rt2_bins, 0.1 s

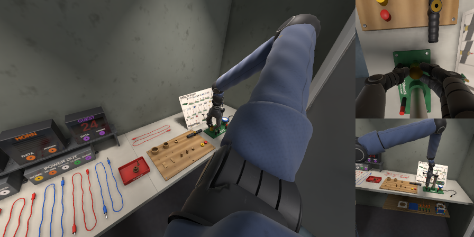R 312 -954 58, 0 -1 -100, 88 -48 1, 22, tips 0 -23 175, 15 20 177, -15 23 177. Base. Head -57 33. Camera 100 -86 700, 45 -70 -55, -84 -54 0

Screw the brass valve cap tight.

0 128 128 128 128 128 128 241 128 121 130 128 133 130 128 134 130 128 128 128 128 128
